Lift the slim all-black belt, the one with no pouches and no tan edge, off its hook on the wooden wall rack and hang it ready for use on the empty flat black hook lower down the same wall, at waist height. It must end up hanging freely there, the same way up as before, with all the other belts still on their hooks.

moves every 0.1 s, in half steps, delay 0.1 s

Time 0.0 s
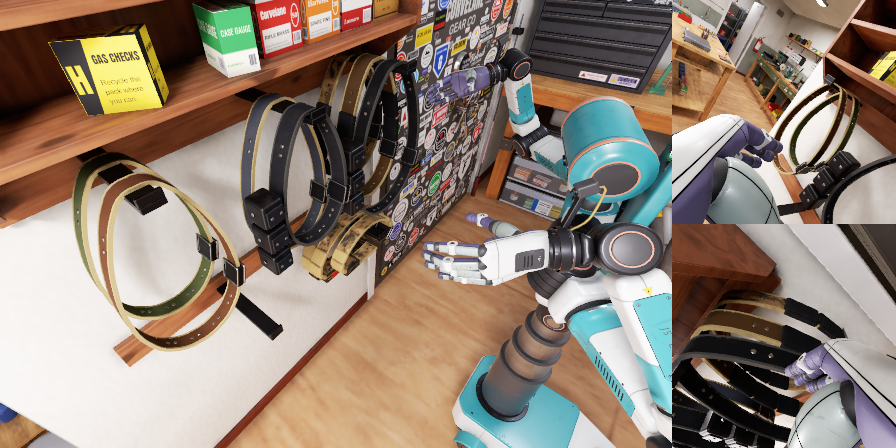C542 R574596494435512425429527565093t515490622i521603619m504605623r487605619l472601598e663655524 L542599353440529575578500563093t515510622i521397619m504395623r487394619l472399598e618643280

hold
R506498504 L494494507498500501500t500496500i500503501m500504500r500504500l500502501e480494497
R511498511 L486488518496502501500t500493500i500506502m500507500r500507500l500505503e449486496
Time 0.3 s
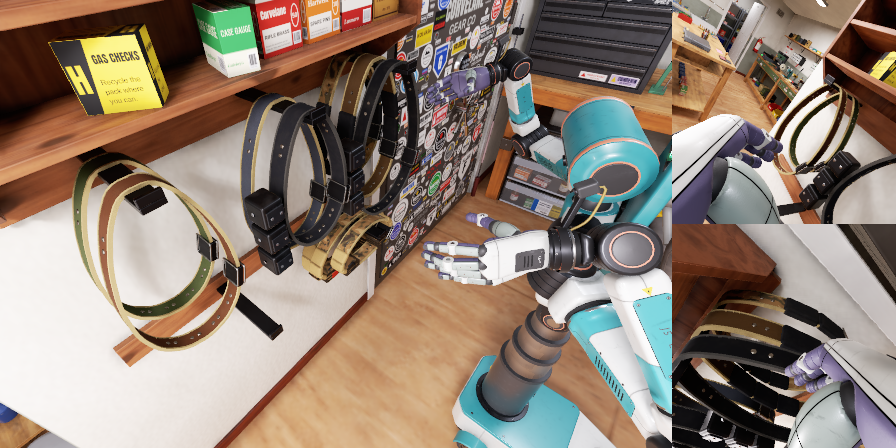C542 R574596494435512425429527565093t515490622i521603619m504605623r487605619l472601598e663655524 L542599353440529575578500563093t515510622i521397619m504395623r487394619l472399598e618643280

R520500524 L470476539491504504500t500490500i500509503m500510500r500510500l500507504e429456500
R533500534 L455462560486504508500t500489500i500510503m500511500r500511500l500506503e421422507
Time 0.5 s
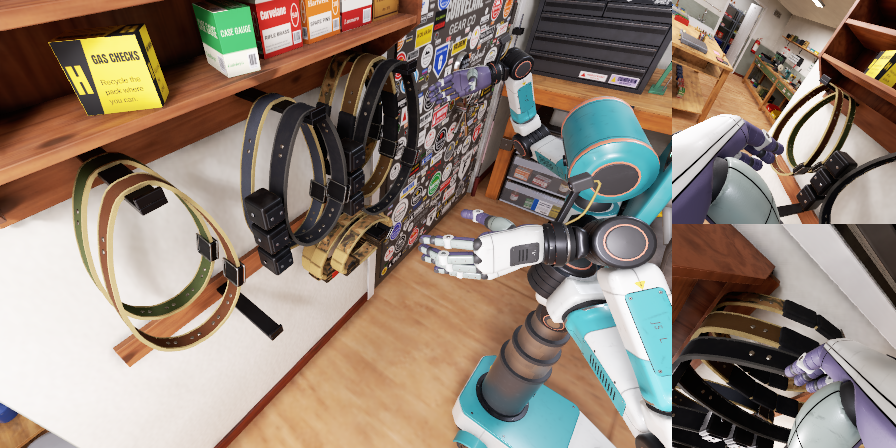C542 R575596495435512425429527565093t515490622i521603619m504605623r487605619l472601598e664655524 L540597355441530575579502562090t515505622i521400620m504400623r487400620l472402600e612642280

R535500536 L446454577483504511500t500489500i500511502m500511500r500511500l501507503
R525498527500502500500 L444452582484504515500t500488500i500511501m500512500r500511500l501508503
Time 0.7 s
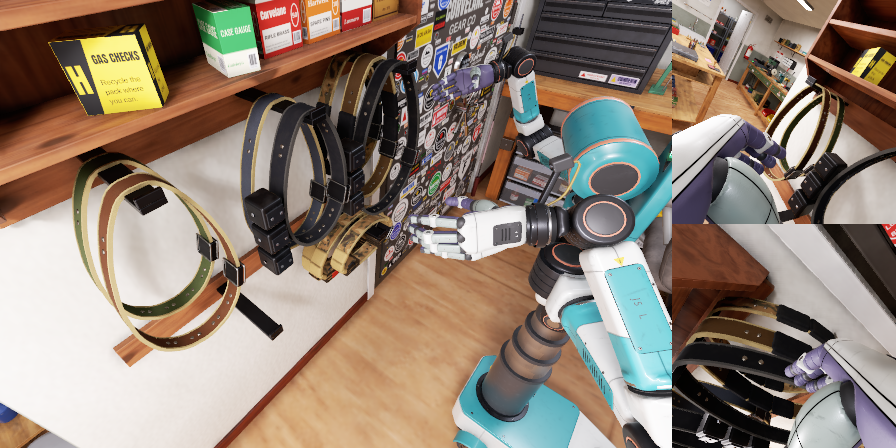C542 R579596499435512425429527565093t515490622i521603619m504605623r487605619l472601598e667656524 L534593363441533573579508560077t515499622i521407622m504406623r488406620l472406602e604633281

R511498513 L445454584486504518500t500490500i500511501m500512500r500511500l501509503
R504500505 L447456585487504522500t500492500i500510500m500512500r500511500l500509503
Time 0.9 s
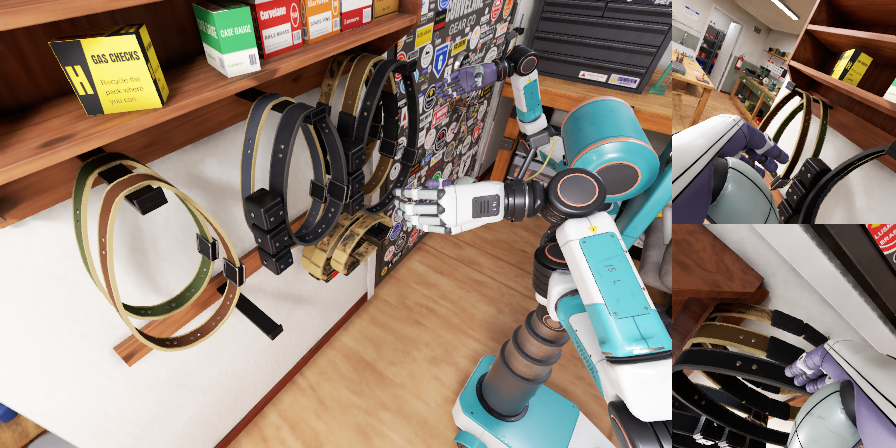C542 R581596502435512425430527566093t515490622i521603619m504605623r487605619l472601598e670656525 L528588372440535572580516558063t515492622i521414623m504414623r488413620l472411604e595623284

L453458589489504528500t500494500m500505500r500504500l500508502
L457460594491506531500t500495500m500505500r500504500l500507502
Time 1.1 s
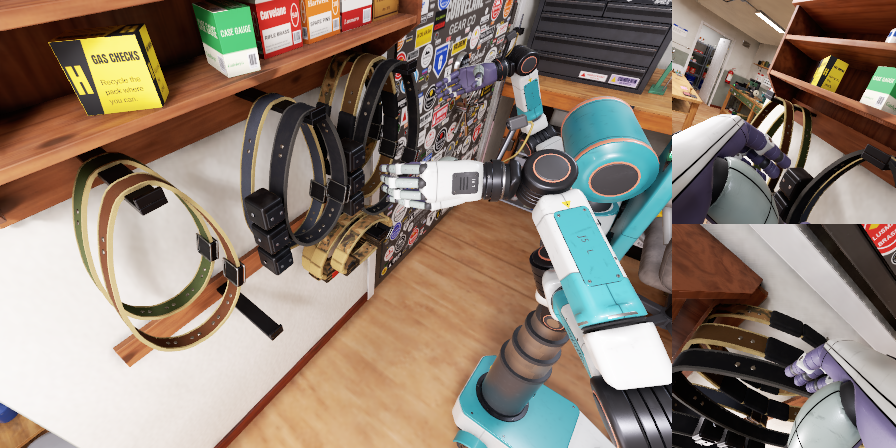C542 R581596502435512425430527566093t515490622i521603619m504605623r487605619l472601598e671656525 L522583381438533571579526556052t515487622i521420623m504421623r488420620l472416606e588613288

L467466597493506533500t500495500i500503500r500503500l500503501e463424553
L481472600496506534500t500500499i500504500m500504499l500502501e470420561
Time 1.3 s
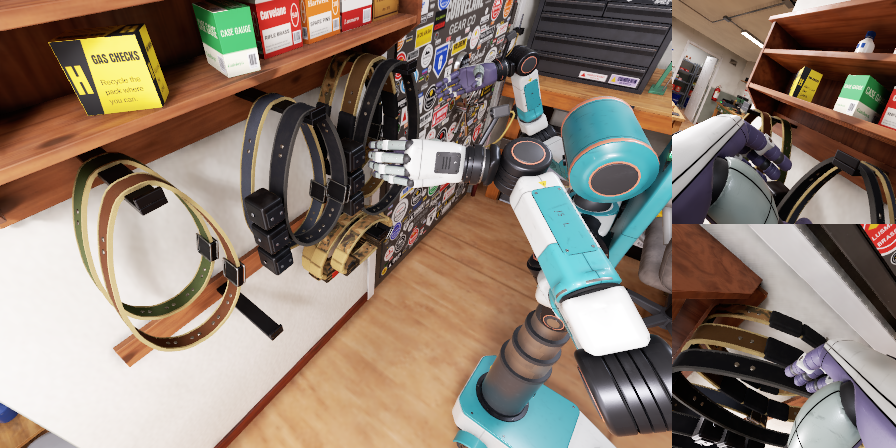C542 R581596502435512425430527566093t515490622i521603619m504605623r487605619l472601598e671656525 L518579391436529571576537553047t515484622i521422623m504422623r488420620l472420607e582605293

L504484604499502530500t501487497i500512499m500506499e471416574
L526500606503498525500t500502500i500501500m499500500e460420591
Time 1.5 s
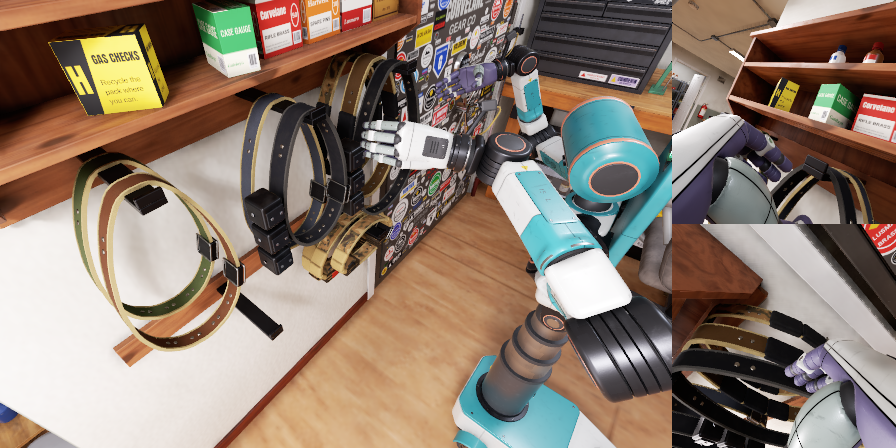C542 R581596502435512425430527566093t515490622i521603619m504605623r487605619l472601598e671656525 L516577399435524572573544552044t515482622i521424623m504424623r488422620l472421607e579596300

L542510604507496519500t500500501i500498500m500498500e451428605
L551516598509496512500t500495499i499500500m501500500e450436614
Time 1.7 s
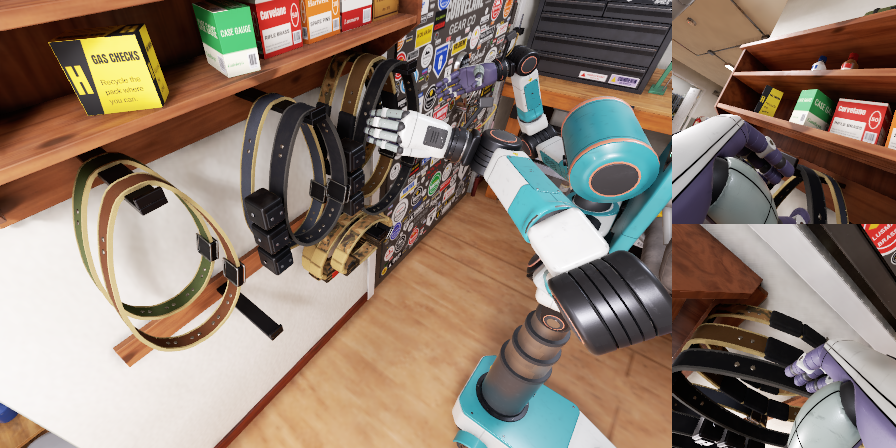C542 R582596502435512425430527566093t515490622i521603619m504605623r487605619l472601598e671656525 L519577414431515571567551554036t516478621i521429623m504426622r488423620l472421607e575587310

L554520595505498507500t500501500i500497500m500499500e452448620
L557522592e454464619
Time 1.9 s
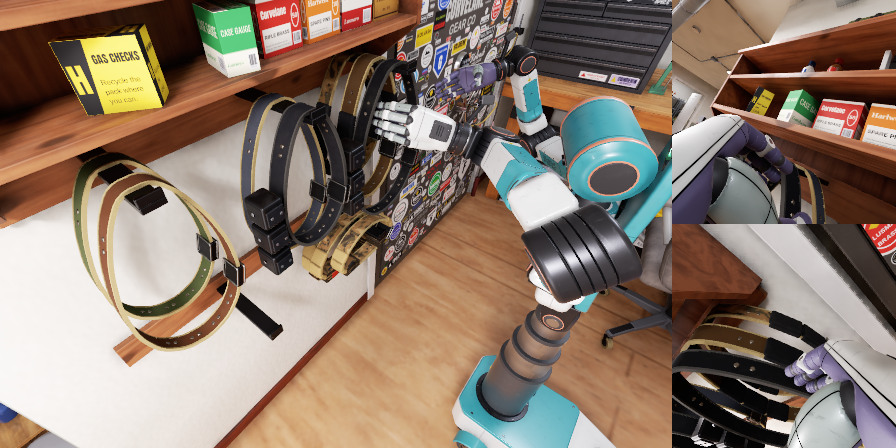C542 R581596503435512425430527566093t515490622i521603619m504605623r487605619l472601598e671656525 L523578422430511570565552556040t515480622i521426623m504425623r488423620l472421607e570580322

L553520593500506500500e454480614
R498500501 L547518593497510499500e453496606
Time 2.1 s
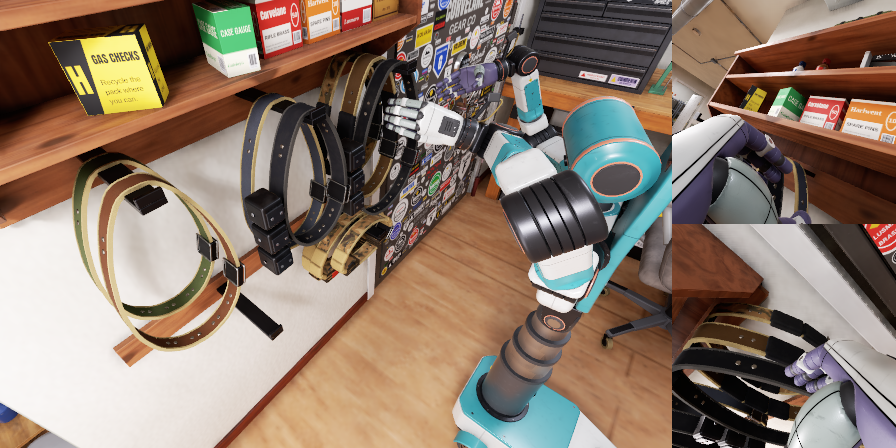C542 R582596502435512425430527566093t515490622i521603619m504605623r487605619l472601598e671656524 L531581434429510570564552556040t515480621i521425623m504425623r488423620l472421607e565575335

R500498500 L537514578496510500500e460506584
L527510552496508500500e469510559
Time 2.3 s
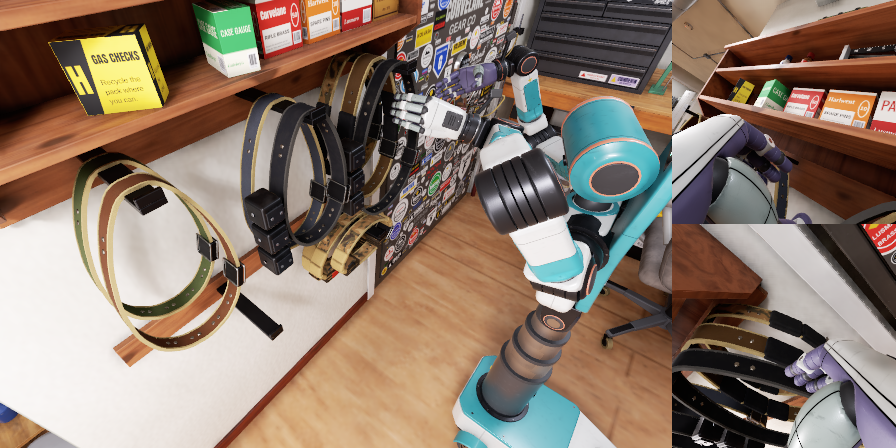C542 R581596502435512425430527566093t515490622i521603619m504605623r487605619l472601598e671656524 L536583444432511573566553554042t515481622i521424623m504424623r488423620l472421607e560574346

L515504527e480510531
L505500509
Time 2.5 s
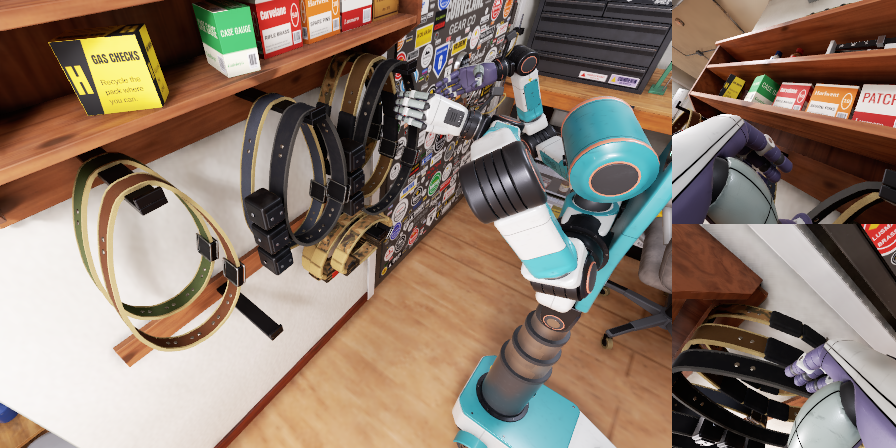C542 R581596502435512425430527566093t515490622i521603619m504605623r487605619l472601598e671656525 L539584449434513574567553551042t515481622i521424623m504424623r488423620l472421607e556575354

L502500499500502500500
hold
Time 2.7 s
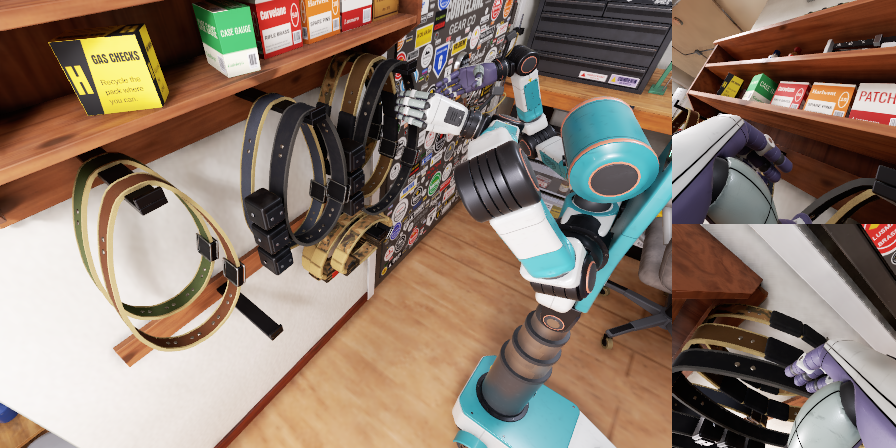C542 R581596502435512425430527566093t515490622i521603619m504605623r487605619l472601598e670656525 L539584450434513574568553551042t515481622i521424623m504424623r488423620l472421607e555576355

hold
hold
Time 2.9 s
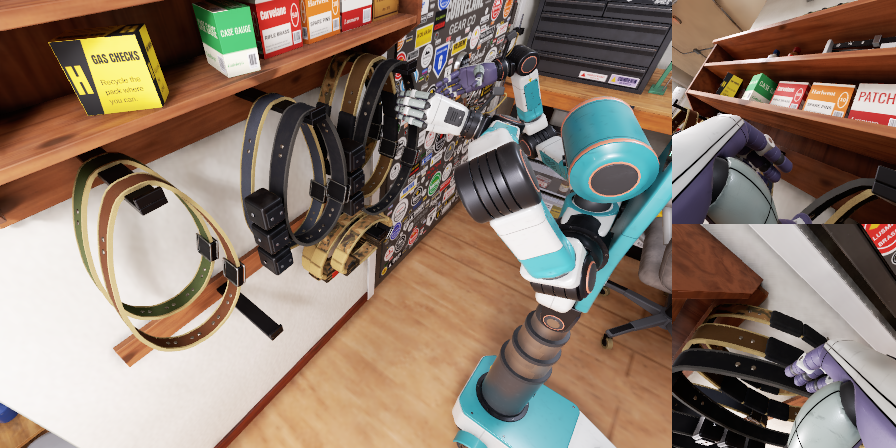C542 R581596502435512425430527566093t515490622i521603619m504605623r487605619l472601598e670656525 L539584450435513575568553551042t515481622i521424623m504424623r488423620l472421607e555576355

hold
L501498497
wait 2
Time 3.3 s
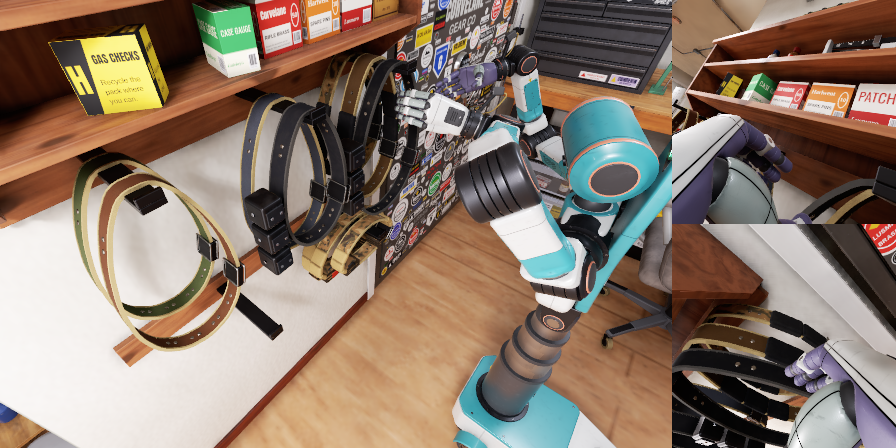C542 R581596502435512425430527566093t515490622i521603619m504605623r487605619l472601598e670656525 L539583450435513575568553551042t515481622i521424623m504424623r488423620l472421607e555576355

R500500500 L498500501i500499500r500501500
L487500511t500497500i500503500m500503500r500504500l500504501e485510510
L473500525t500496500i500504500m500504500r500506500l500505501e467524521
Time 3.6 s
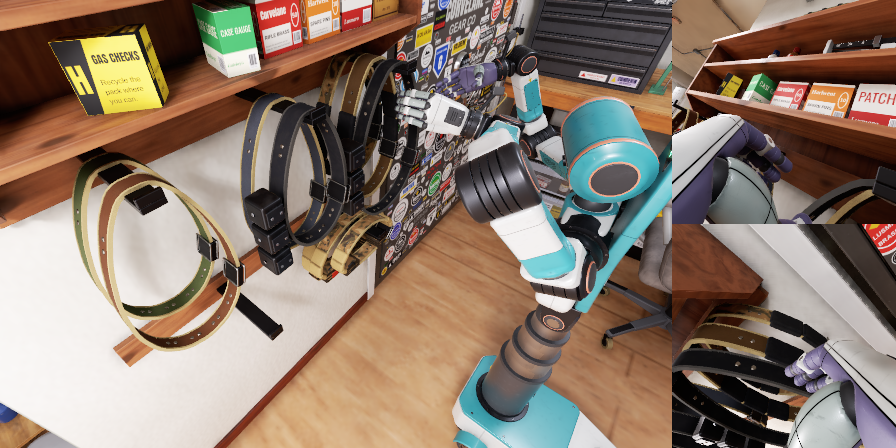C542 R581596502435512425430527566093t515490622i521603619m504605623r487605619l472601598e670656525 L539583450435513575568553551042t515481622i521424623m504424623r488423620l472421607e555576355

L454500542499500503500t500496500m500504500r500506500e451540534
L441500553t500496500i500504500m500504500r500506500l500505500e441554542
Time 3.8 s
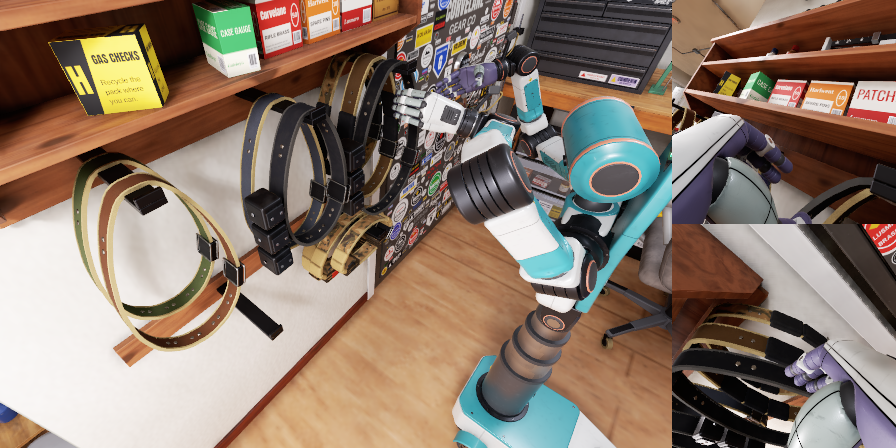C542 R582596502435512425430527566093t515490622i521603619m504605623r487605619l472601598e670656525 L537583451435513575568553551040t515480622i521425623m504426623r488425620l472423607e552579357

L439500554t500497500m500504500e446556543
L446500549t500497500i500503500m500504500r500504500l500504500e464542535
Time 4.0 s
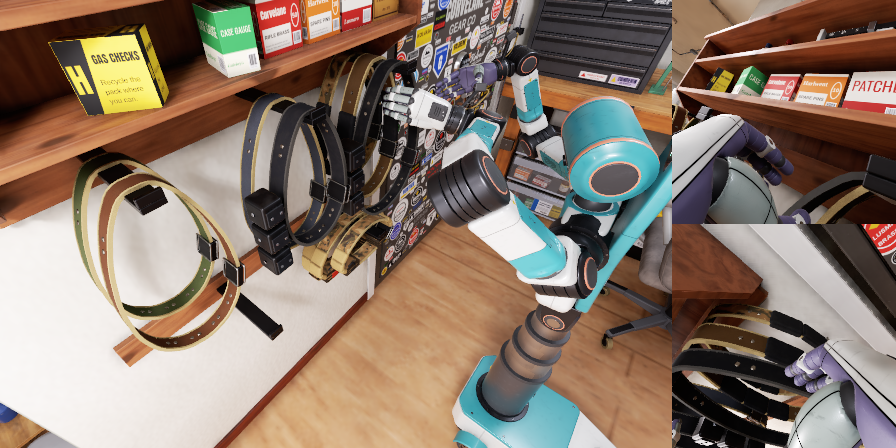C542 R581596502435512425430527566093t515490622i521603619m504605623r487605619l472601598e671656525 L530584458434513574567554550034t515477622i521428623m504429623r488430620l472427608e546584362

L460498535t499497500i500503500m500504500r500506500l500505500e476532526
L475498523t499496500i500503500m500504500r500506500l500506500e479528519
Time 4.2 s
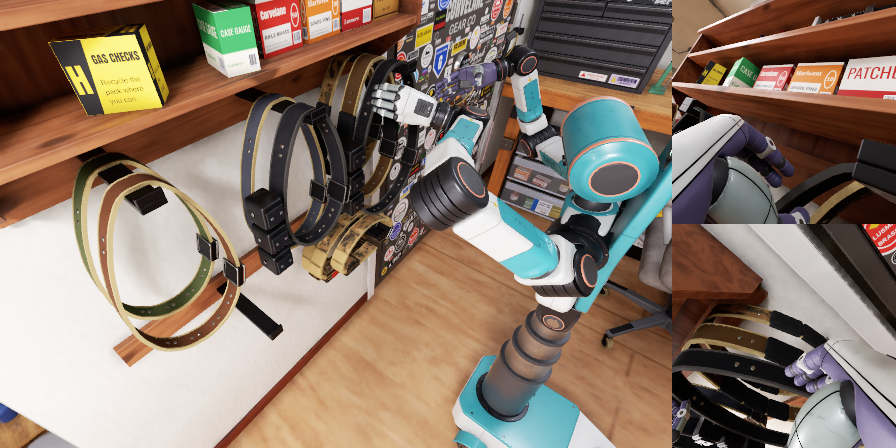C542 R581596502435512425430527566093t515490622i521603619m504605623r487605619l472601598e671656525 L523584464434513574567554550030t516475622i521430623m504431623r488432620l472429608e542589366

L487498510i500503500m500504500r500506500l500506500e487518510
Lt500496500i500503500m500504500r500506500l500505500
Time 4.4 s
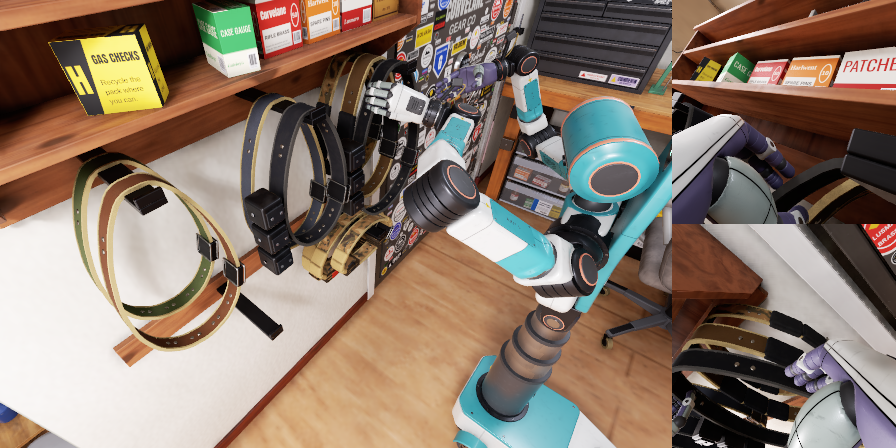C542 R581596502435512425430527566093t515490622i521603619m504605623r487605619l472601598e670656525 L520584466434513574567554550026t515473622i521432623m504434623r488436620l472433608e539592368

L502498499t500496500i500503500m500504500r500506500l500505500
Lt500496500i500503500m500504500r500506500l500505500
